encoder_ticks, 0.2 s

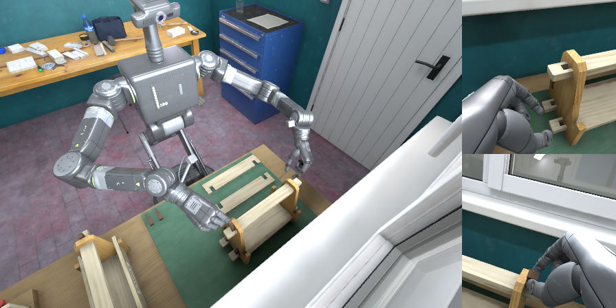R joints 79 41 -71 88 48 -36 61, 669 -119 248, 37 50 -79, 90 1 43, 2, tips 16 33 124, 16 55 126, 7 46 63, -10 43 56, -22 42 51. L joints 59 45 -44 78 77 -57 31, 626 236 155, 1 -58 -82, -100 -2 0, 14, tips 15 -26 125, 16 -67 125, 7 -43 74, -10 -41 66, -21 -39 60. Torso joints 284. Base. Camera 908 -284 880, -52 39 -75, 59 81 1
2942,2517,1243,3052,2598,1637,2747,2,16,33,124,16,55,126,7,46,63,-10,43,56,-22,42,51,2725,2559,1545,2936,2924,1404,2397,14,15,-26,125,16,-67,125,7,-43,74,-10,-41,66,-21,-39,60,284,0,0,2048

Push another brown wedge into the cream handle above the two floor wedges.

2985,2495,1223,3002,2719,1585,2684,0,17,43,121,18,46,122,7,45,63,-10,43,56,-22,42,51,2725,2559,1545,2935,2924,1404,2397,14,15,-26,125,15,-67,125,6,-43,74,-10,-41,66,-22,-39,59,284,0,0,2048
